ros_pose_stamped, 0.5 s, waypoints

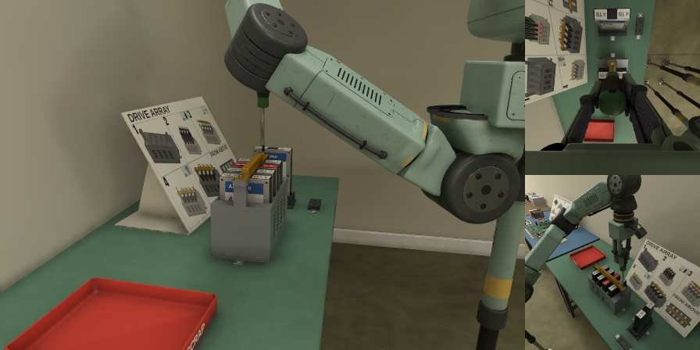R 595 -260 335, 1 -5 -100, -100 1 -1, 31. Base. Camera 406 682 385, 19 -95 -27, -98 -20 1
pose: {position: {x: 0.5950, y: -0.2597, z: 0.3351}, orientation: {x: 0.702, y: -0.712, z: 0.022, w: 0.015}}
gripper: {position: 0.0306}
base: {forward: 0.0000, left: 0.0000, turn_left: 0.000}

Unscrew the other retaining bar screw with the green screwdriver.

pose: {position: {x: 0.5979, y: -0.2634, z: 0.3358}, orientation: {x: 0.168, y: -0.985, z: 0.025, w: 0.002}}
gripper: {position: 0.0010}
